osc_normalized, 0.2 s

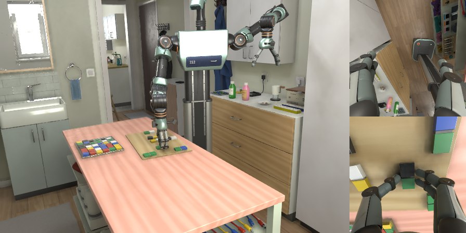R 536 -322 26, 0 0 -100, 97 22 0, 31, tips 0 -24 146, 12 24 147, -12 24 147. L 314 326 392, 0 0 -100, 0 -100 0, 126, tips 0 75 145, 12 -74 147, -12 -74 147. Base. Camera 1974 -424 564, -96 12 -26, 13 99 -4

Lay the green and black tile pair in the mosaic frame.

[0.000, 0.000, 0.000, 0.000, 0.000, 0.000, 0.67, 0.000, 0.009, 0.000, 0.000, -0.009, 0.000, 0.000, -0.009, 0.000, 0.000, 0.000, 0.000, 0.000, 0.000, 0.000, -1.00, 0.000, 0.000, 0.000, 0.000, 0.000, 0.000, 0.000, 0.000, 0.000, 0.000, 0.000, 0.000]
